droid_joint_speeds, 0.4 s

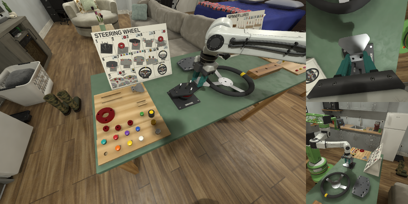R joints 71 92 -94 110 90 -86 -51, 808 -210 89, 0 0 -100, -100 0 0, 37. Torso joints 380. Base. Camera 512 166 440, 58 -24 -78, -39 -92 0

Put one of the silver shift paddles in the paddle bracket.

[0.00, -0.03, -0.03, -0.01, -0.04, 0.02, 0.00, 0.71, 0.000, 0.000, 0.000, 0.000]
